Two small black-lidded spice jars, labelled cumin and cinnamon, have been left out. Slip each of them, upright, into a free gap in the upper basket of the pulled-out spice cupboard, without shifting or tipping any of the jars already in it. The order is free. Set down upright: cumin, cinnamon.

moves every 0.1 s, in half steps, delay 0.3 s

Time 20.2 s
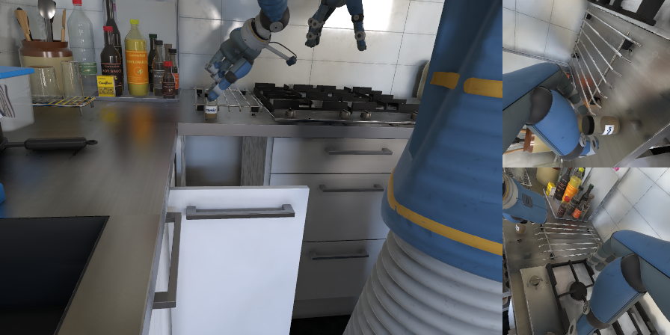C522 R570504556500600500419500559154t526483696i537667698m507668700r478668694e705417555 L471547530439579490517501401029t526463698i527385700m510431619r482435606e500423419

Lt501496499i501506499m500499499r500500499
Lt501492498i501510498m500500495r500500495
Lt501488497i502512497
Lm500500495r500500495
Li501512498m500500495r500500495
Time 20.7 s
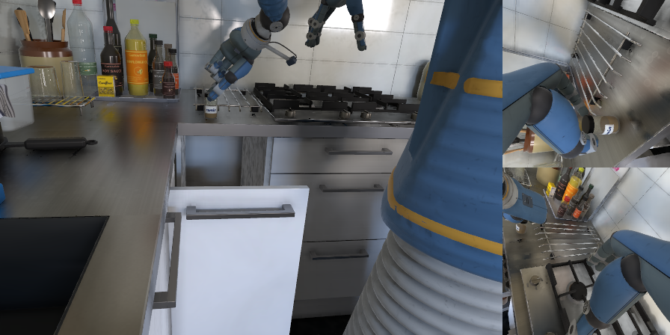C522 R570504556500600500419500559154t526483696i537667698m507668700r478668694e705417555 L471547530439579490517501401025t527460698i527389700m511430617r482435604e500423419

Lm500500495
Lm500500495r500499496
Lm500500495r500499496
Lm500500495r500499496
L500488496m500500495r500499496
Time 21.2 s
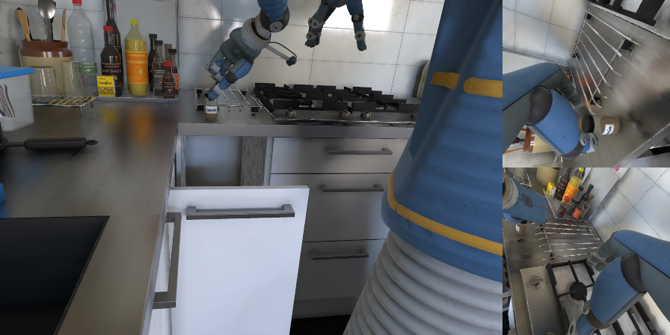C522 R570504556500600500419500559154t526483696i537667698m507668700r478668694e705417555 L471547530439579490517501401024t527460697i527390700m511430609r482435597e500423419

L502476495
L503462477500496500500m500498497r500498498e499484489
L507456448500492500500
L511464411500484500500
L515480381500476500500
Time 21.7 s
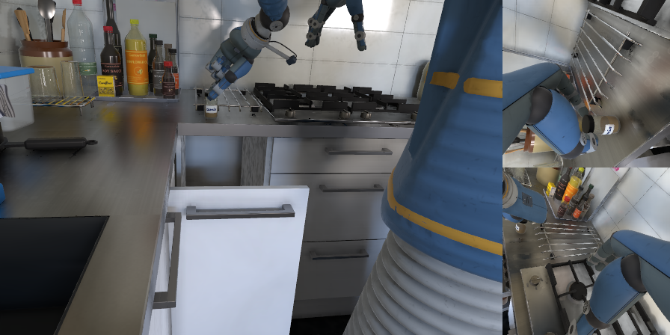C522 R570504556500600500419500559154t526483696i537667698m507668700r478668694e705417555 L471545529439579490517501401024t527460697i527390700m511430602r481433591e500420418

L516500362497468499500
L517520355496464500500e493490483
L514540359495464498500
L513562364493462499500
L509582373493462499500
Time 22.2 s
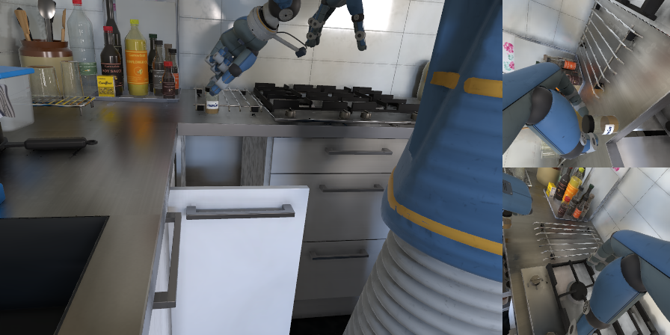C522 R570504556500600500419500559154t526483696i537667698m507668700r478668694e705417555 L474541507441579483531503405025t527460697i527390700m511428601r481432591e498411408

L507596383494462501500e491564537
L508606392494464501500e486582540
L506612398496464500500e482596538
L506616400496464500500
L506616400496464500500
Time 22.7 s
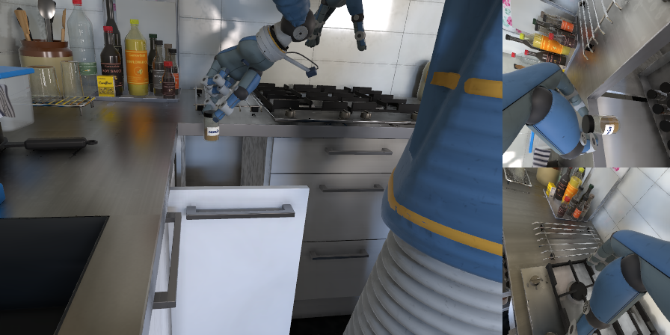C522 R570504556500600500419500559154t526483696i537667698m507668700r478668694e705417555 L477559476449579467557502418025t527460697i527390700m511428601r481432591e494420410

L506616400496464500500e485606527
L504616401498466501500e481608515
L499618402498466501500e478612506
L492618405500468500500e482612501
L487610416500476500500e482604492
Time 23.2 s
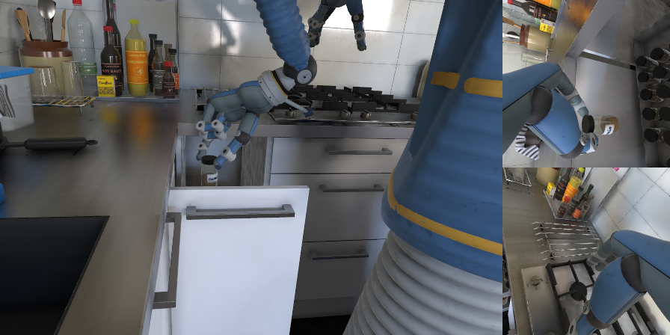C522 R570504556500600500419500559154t526483696i537667698m507668700r478668694e705417555 L479585454461579453578501437025t527460697i527390700m511428601r481432591e490441416

L482600427500488500500
L480578445500496500500t500489498r500499499
L483556461
L488532479
L493514488
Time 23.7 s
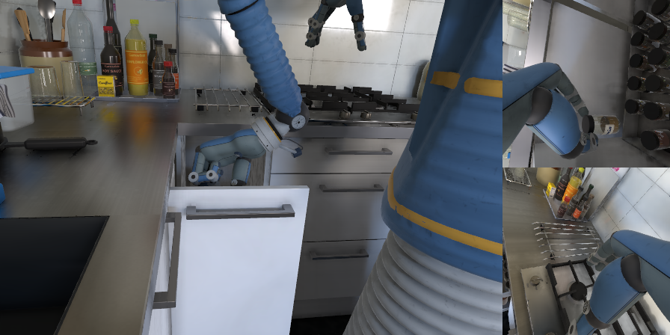C522 R570504556500600500419500559154t526483696i537667698m507668700r478668694e705417555 L476609436469578446587501451025t527460697i527390700m511428601r481432590e486462414

hold
hold
hold
hold
hold
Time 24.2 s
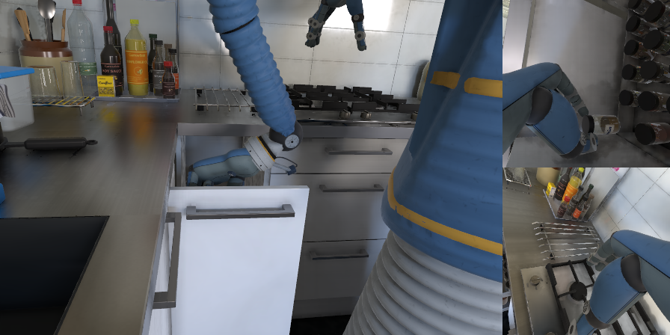C522 R570504556500600500419500559154t526483696i537667698m507668700r478668694e705417555 L474614434469579447587501450025t526460697i527390700m511428601r481431590e485465413

L502496499
hold
hold
L496508493
L490520487
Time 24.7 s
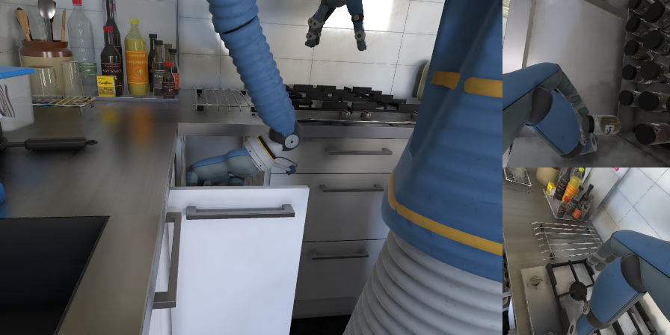C522 R570504556500600500419500559154t526483696i537667698m507668700r478668694e705417555 L474614434469579447587501450025t526460697i527390700m511428601r481431590e485465413

L489540485503498501500
L493554488e504558500
L498564492e507568501
L500568496
L499566498
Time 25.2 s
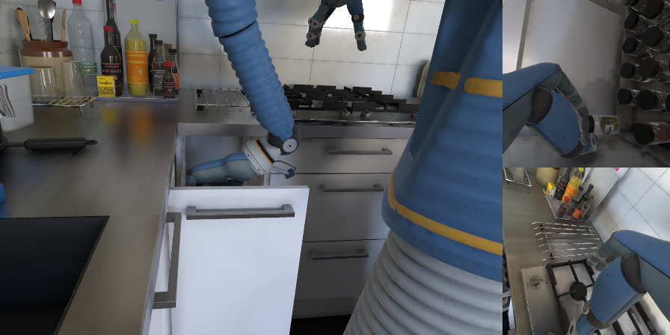C522 R570504556500600500419500559154t526483696i537667698m507668700r478668694e705417555 L473619432469579447587501451025t526460697i527390700m511428601r481431590e485470413

L499562498
L502552499
L502544499503502501500
L502530499
L501522497
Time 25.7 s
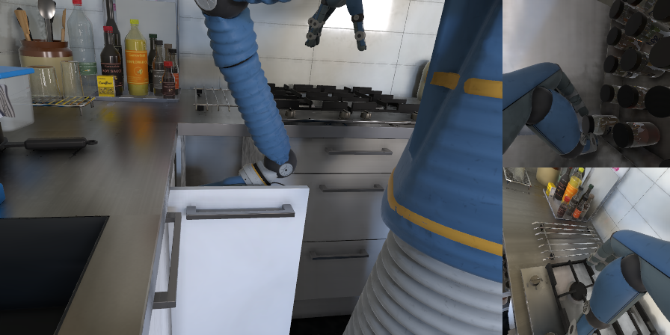C522 R570504556500600500419500559154t526483696i537667698m507668700r478668694e705417555 L472634432470579446588501452025t526460697i527390700m511428601r481431590e488484414

hold
hold
hold
Lt500491499i501509498
Lt500497500i500503500
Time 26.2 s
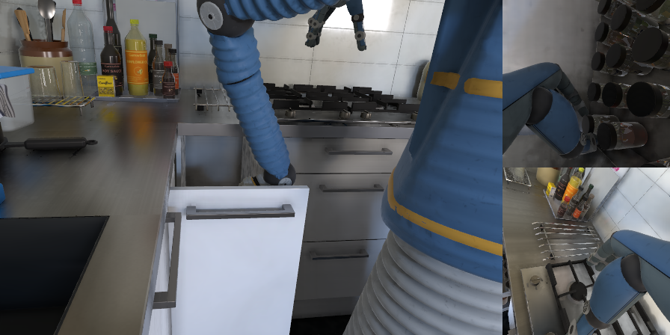C522 R570504556500600500419500559154t526483696i537667698m507668700r478668694e705417555 L472640432469579447587502451025t526460697i527390700m511428601r481431590e490488414

Lt500501500i500499500
Lt501502500i500498500
Lt501503500i500497500
Lt500502500
Lt500501500
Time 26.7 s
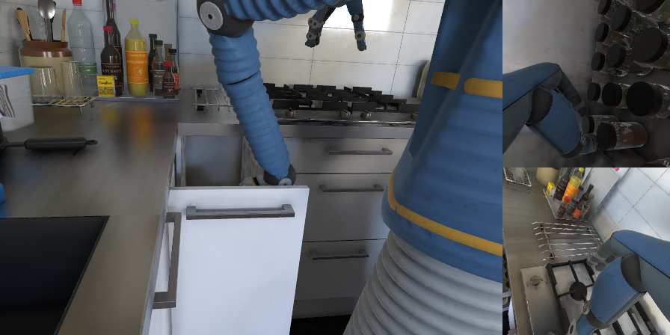C522 R570504556500600500419500559154t526483696i537667698m507668700r478668694e705417555 L472640432469579447587502451028t526462698i527388700m511428601r481431590e490488414

Lt500499500
hold
hold
hold
hold
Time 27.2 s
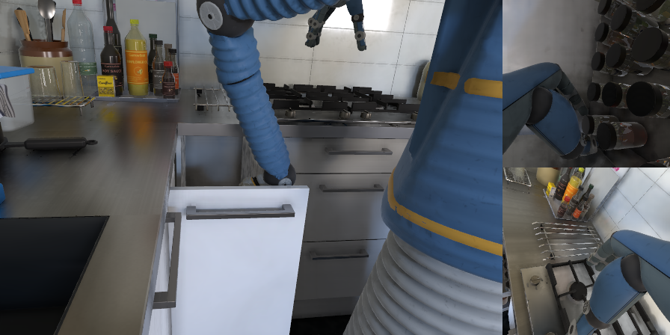C522 R570504556500600500419500559154t526483696i537667698m507668700r478668694e705417555 L472640432469579447587502451030t526463698i527386700m511428601r481431590e490488414

hold
L500488500e494496494
L502474499
L500450500t500501500m500501505r500502505
L504430502m500501507r500502506
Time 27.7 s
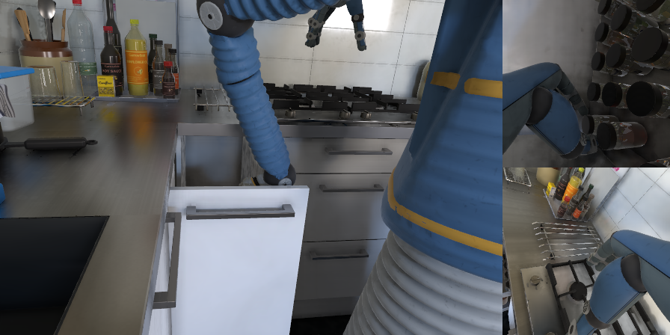C522 R570504556500600500419500559154t526483696i537667698m507668700r478668694e705417555 L472640432469579447587502451030t527462698i527386700m511428601r481431590e489488414

L510406510m500500509r500502508e489426504
L521390520t500501500m500500509r500501508e492418507
L529376532m500501508r500501508e496406509
L535370538m500502506r500502507e503404514
L537366537i500501499m500501505e511402515
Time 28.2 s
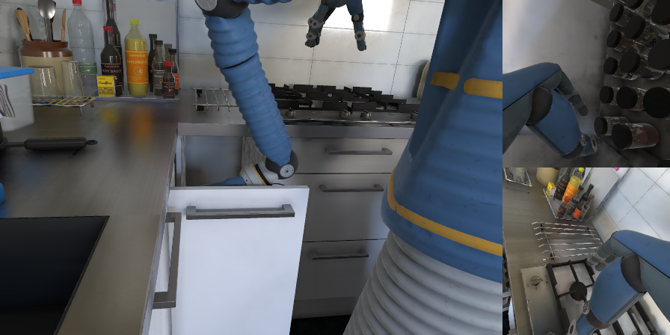C522 R570504556500600500419500559154t526483696i537667698m507668700r478668694e705417555 L473627433468580449587502450030t526463698i527386700m511429610r482434598e486475414

L538362534m500499504e514398513
L536362530r500500501e516400507
L535366529e513402499
L530378524e514414497
L527396519e514430497
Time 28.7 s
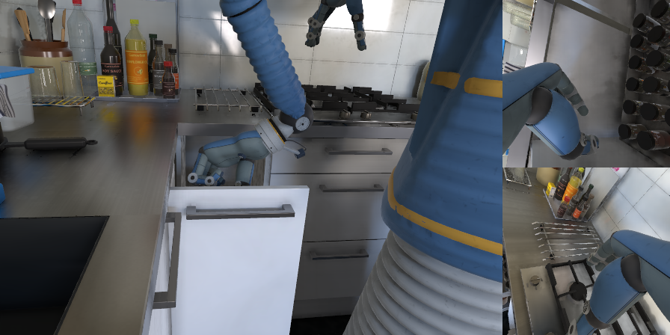C522 R570504556500600500419501559154t526483696i537667698m507668700r478668694e705416555 L481598441468580449587503450030t526464698i527386700m511430619r482436606e487451415

L520422511
L513446506
L506470503
hold
hold
